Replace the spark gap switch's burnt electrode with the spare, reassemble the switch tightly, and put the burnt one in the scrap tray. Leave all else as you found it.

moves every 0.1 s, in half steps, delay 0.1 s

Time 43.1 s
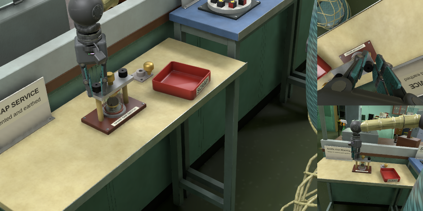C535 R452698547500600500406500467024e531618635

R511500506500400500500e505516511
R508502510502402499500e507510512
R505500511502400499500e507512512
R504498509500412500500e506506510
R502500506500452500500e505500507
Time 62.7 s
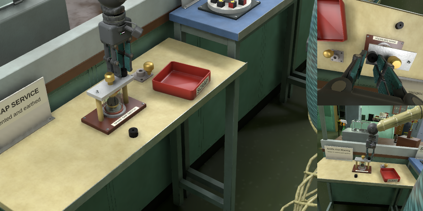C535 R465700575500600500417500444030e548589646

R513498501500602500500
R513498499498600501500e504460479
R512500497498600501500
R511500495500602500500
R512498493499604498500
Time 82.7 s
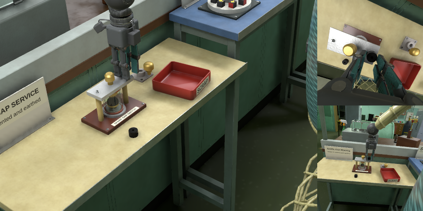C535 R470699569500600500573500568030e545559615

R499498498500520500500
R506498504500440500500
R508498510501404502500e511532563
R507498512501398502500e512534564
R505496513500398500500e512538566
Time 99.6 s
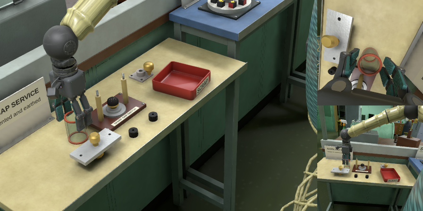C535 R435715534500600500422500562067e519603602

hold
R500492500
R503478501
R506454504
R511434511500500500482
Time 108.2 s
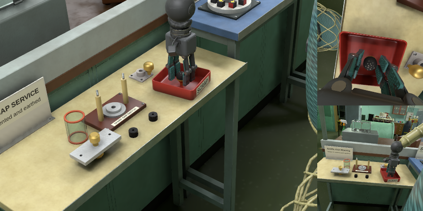C535 R511723596499600500422500563044e569584663

R498458501
R492446506499500498520
R469456519
R447480535500500500500
R427494548
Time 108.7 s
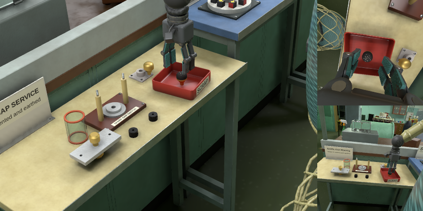C535 R506712599500600500422500562064e574580664

R418500553
R422500552
R430498546
R454500530
R478500515
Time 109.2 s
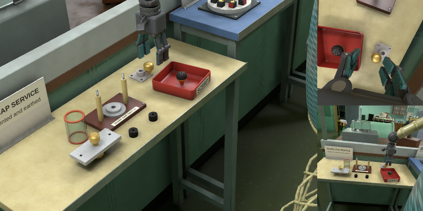C535 R487712611500600499422501562064e570585665

R492498506
R496498502
hold
hold
hold
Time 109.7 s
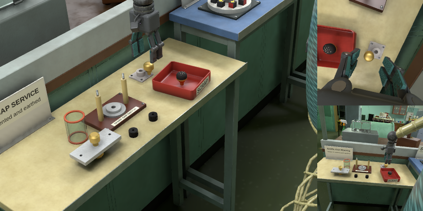C535 R484712614500600500422500562064e570586664

hold
hold
R503506497500500500485
R506514493
R505532496
R501546497
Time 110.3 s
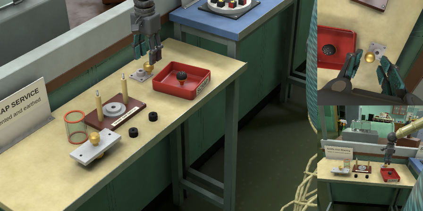C535 R484716613500600500422500562049e568588664

R500538500
R500522500
R502508499
hold
hold
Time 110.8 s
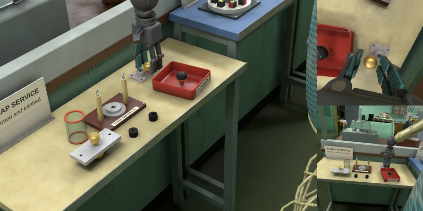C535 R485722613500600500422500562049e566591664

R497500499500500500460
R499498498500500500460
R500498500500500500460
R500500500500500500469
hold
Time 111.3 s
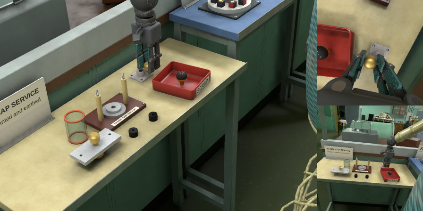C535 R484722613500600500422500562031e566591664

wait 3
R500494500
R499486498
R498468494
R496452491
R490436476
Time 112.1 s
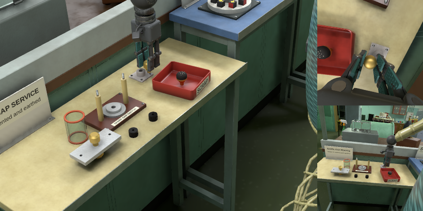C535 R484717612500600500422500562031e568588664

R482428457
R472424442
R467428431
R463434427
R463444427
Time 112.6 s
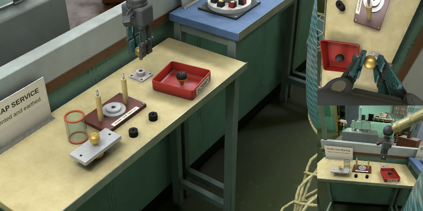C535 R477697598500600500422500562031e563578655

R463460427
R465478426
R463492427
R463498427
R465504426
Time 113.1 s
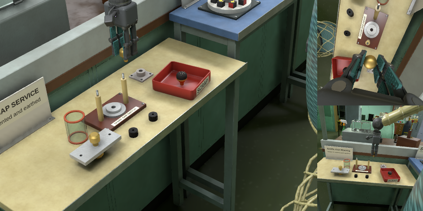C535 R467690578500600500422500562031e551577641

R466514429
R471530441
R477546455
R487560473
R493564488e473530483
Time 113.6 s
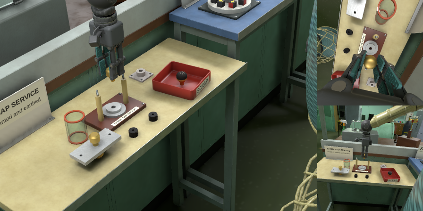C535 R459699562500600500422500562031e539583630

R498560496
R500550500
R502532499
R502514499
hold
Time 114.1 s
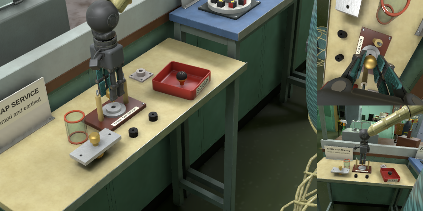C535 R459712561500600500422500562031e535589628

R500500500
hold
hold
hold
R500504500
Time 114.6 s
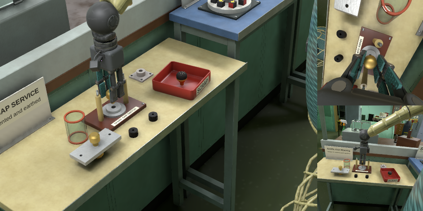C535 R459712561500600500422500562031e535589628

R500510500
R500518500
R500524500
R500524500
R500518500
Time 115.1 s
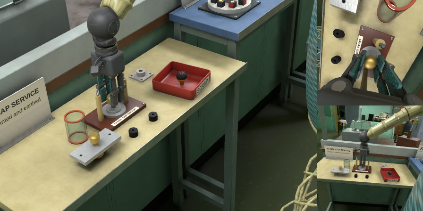C535 R459717561500600500422500562031e533592628

R500518500
R500522500
R500522500
R502524499
R500528500
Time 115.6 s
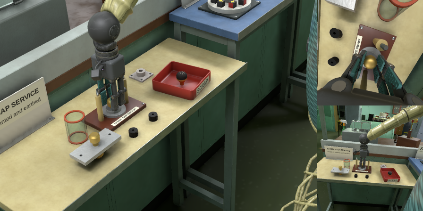C535 R459720561500600500422500562031e533594628

R500530500
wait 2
R500526500
R500522500
R502512499
R502502499
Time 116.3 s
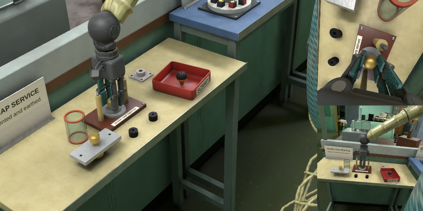C535 R459720561500600500422500562031e533594628

R502498499
R502494499
hold
hold
R499494498500500500513
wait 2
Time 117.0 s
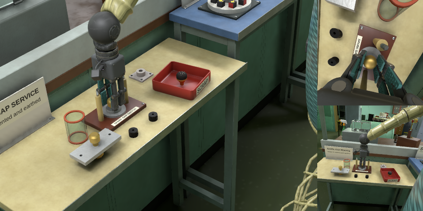C535 R459719561499600500422500562041e533593628

hold
hold
hold
hold
R502492499
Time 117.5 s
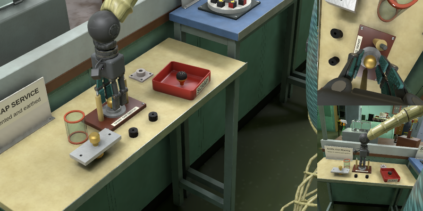C535 R459719561500600500422500562044e533593628

R502480499
R500456500
R500432500e518458501
R500418500
R498420496
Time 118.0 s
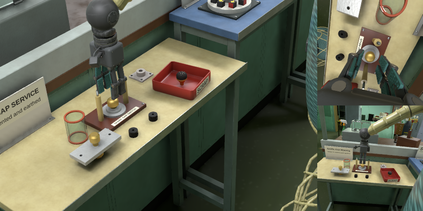C535 R459705561499600500422500563044e537585629

R487442484
R472466468499500498540
R453486448499500498540
R440498434500500500540
R435508427502500499540
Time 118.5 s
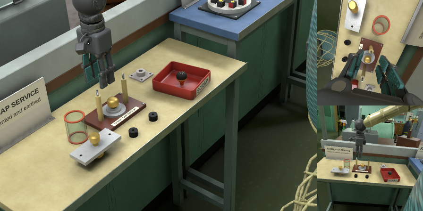C535 R449696550500600499422500562044e532585620

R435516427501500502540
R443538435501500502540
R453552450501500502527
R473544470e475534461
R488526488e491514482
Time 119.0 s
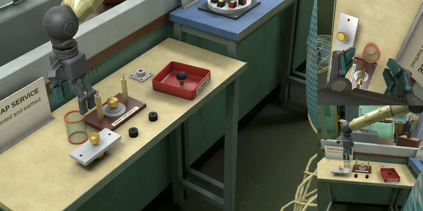C535 R436705535501600500422500562085e521596603

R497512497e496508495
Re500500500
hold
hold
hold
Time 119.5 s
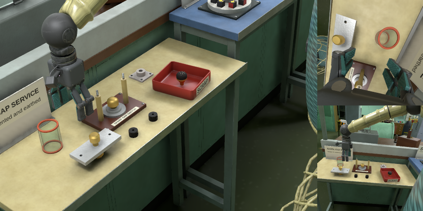C535 R435707535500600500422500562085e520597602

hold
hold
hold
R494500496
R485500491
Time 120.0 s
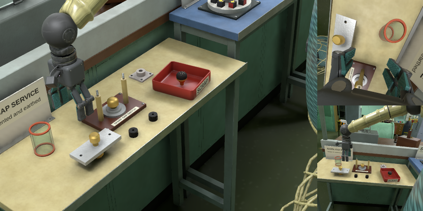C535 R435707535500600500422499562085e520597603

R466500481
R447500470
R438500465
R441502468500500500500
R459500480
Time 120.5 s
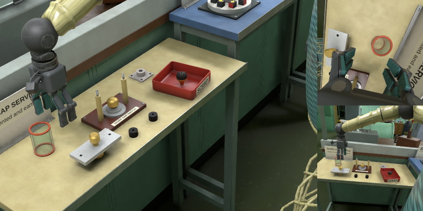C535 R423707528500600500422500562085e516604593

R480500489
R492500497
R497500499
hold
hold
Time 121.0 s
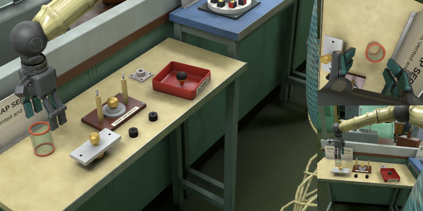C535 R418707525500600500422500562085e514609587

hold
R494500496
R486500493500502500487
R479504487
R476512484
R483528490
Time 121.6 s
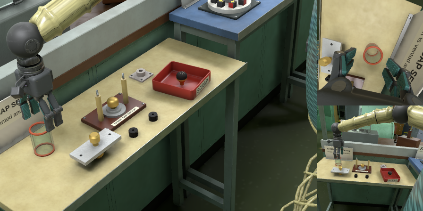C535 R415708523500600500422500563071e512613582

R493536499
R501530502
R501514502
R500506500
hold
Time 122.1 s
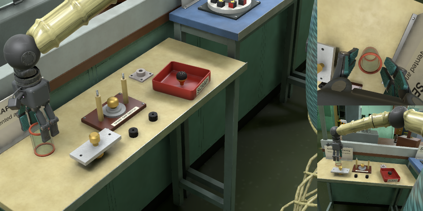C535 R413714523500600500422500563072e511618581

hold
R500500500500500500479
hold
hold
R502500499
